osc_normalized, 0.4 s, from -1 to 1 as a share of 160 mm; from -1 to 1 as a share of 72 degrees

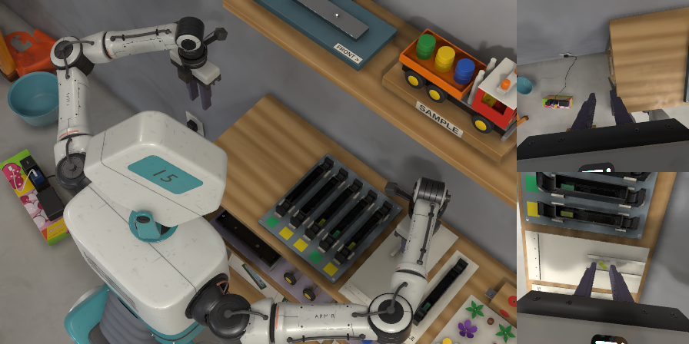R 534 -350 40, -1 0 -100, 100 3 -1, 32. L 438 281 132, 0 0 -100, 3 -100 0, 35. Base. Camera -254 -656 1734, 35 37 -86, 70 -71 -2

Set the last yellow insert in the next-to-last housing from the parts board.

[0.002, -0.003, -0.021, 0.000, 0.001, -0.002, 0.50, 0.000, 0.000, 0.000, 0.000, 0.000, 0.000, 0.46, 0.000, 0.000, 0.000]
